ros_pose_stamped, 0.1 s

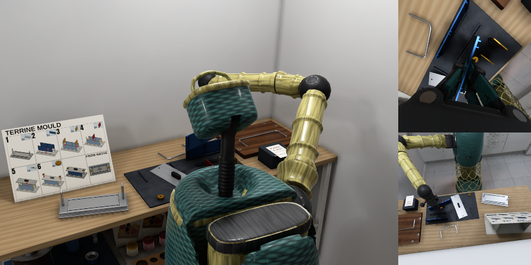R 815 -305 191, 1 0 -100, -93 -38 -1, 4. Base. Camera -885 509 1073, 82 -38 -43, -41 -91 1
pose: {position: {x: 0.8146, y: -0.3055, z: 0.1913}, orientation: {x: -0.830, y: 0.558, z: -0.006, w: 0.002}}
gripper: {position: 0.0038}
base: {forward: 0.0000, left: 0.0000, turn_left: 0.000}

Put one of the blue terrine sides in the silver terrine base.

pose: {position: {x: 0.8020, y: -0.2547, z: 0.2008}, orientation: {x: -0.885, y: 0.466, z: 0.000, w: 0.002}}
gripper: {position: 0.0003}
base: {forward: 0.0002, left: 0.0000, turn_left: 0.000}
